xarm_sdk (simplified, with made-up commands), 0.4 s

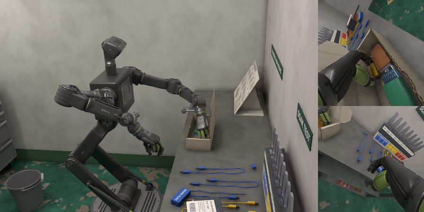R 363 -421 143, 7 3 -100, 100 -2 7, 30, tips 15 24 124, 24 69 126, 7 69 125, -10 40 66, -22 39 60. L 573 -65 31, 30 0 -95, 0 100 0, 45, tips 14 -15 125, 24 -75 125, 6 -74 125, -10 -42 56, -22 -42 51. Base. Camera 752 -1745 992, -23 89 -40, 97 22 -7
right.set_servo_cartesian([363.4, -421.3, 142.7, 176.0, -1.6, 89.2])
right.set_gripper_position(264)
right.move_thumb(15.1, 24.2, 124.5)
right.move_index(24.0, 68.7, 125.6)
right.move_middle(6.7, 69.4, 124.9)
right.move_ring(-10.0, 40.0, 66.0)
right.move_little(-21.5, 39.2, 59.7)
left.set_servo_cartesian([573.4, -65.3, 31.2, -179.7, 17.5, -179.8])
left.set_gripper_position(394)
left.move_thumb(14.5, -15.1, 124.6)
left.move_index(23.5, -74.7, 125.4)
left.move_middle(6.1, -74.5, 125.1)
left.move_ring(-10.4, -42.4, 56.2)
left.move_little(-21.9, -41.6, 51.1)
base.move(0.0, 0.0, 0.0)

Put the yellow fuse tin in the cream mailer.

right.set_servo_cartesian([363.2, -420.9, 142.9, 176.0, -1.5, 89.2])
right.set_gripper_position(263)
right.move_thumb(14.9, 24.4, 124.5)
right.move_index(24.0, 68.7, 125.7)
right.move_middle(6.7, 69.2, 124.9)
right.move_ring(-10.1, 40.4, 65.7)
right.move_little(-21.1, 39.3, 59.5)
left.set_servo_cartesian([573.2, -64.5, 22.3, -179.7, 17.6, -179.8])
left.set_gripper_position(265)
left.move_thumb(16.0, -27.0, 123.3)
left.move_index(22.7, -68.5, 124.7)
left.move_middle(6.0, -69.3, 124.0)
left.move_ring(-9.7, -41.9, 56.6)
left.move_little(-21.3, -41.1, 51.4)
base.move(0.0, -0.1, 0.0)
